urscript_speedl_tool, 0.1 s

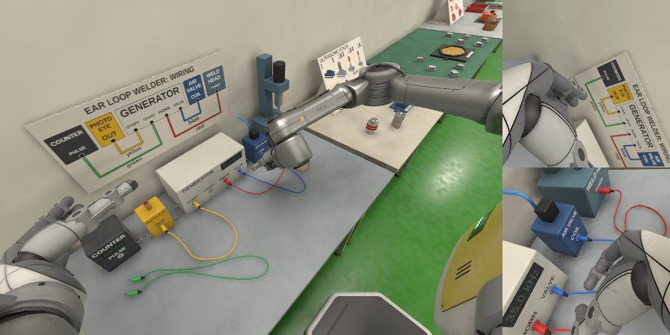R -21 559 561, -75 65 16, 51 40 76, 10, tips 17 32 122, 18 69 124, 7 47 80, -11 43 71. L -231 229 184, 12 14 98, 90 -44 -5, 104, tips 9 10 133, 25 -112 135, 6 -113 135, -11 -113 131. Base. Camera 704, -5 71 70, 100 7 0

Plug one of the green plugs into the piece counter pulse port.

speedl(in_tool([0.001, 0.005, -0.003, 0.00, 0.00, 0.00]), a=5) # right
rq_move(230) # right
set_thumb([0.000, 0.000, 0.000]) # right
set_index([0.000, 0.000, 0.000]) # right
set_middle([0.000, 0.000, 0.000]) # right
set_ring([0.000, 0.000, 0.000]) # right
speedl(in_tool([0.001, 0.008, 0.007, 0.00, 0.00, 0.00]), a=5) # left
rq_move(0) # left
set_thumb([0.000, 0.000, 0.000]) # left
set_index([0.000, 0.000, 0.000]) # left
set_middle([0.000, 0.000, 0.000]) # left
set_ring([0.000, 0.000, 0.000]) # left
set_base([0.000, 0.028, 0.00])
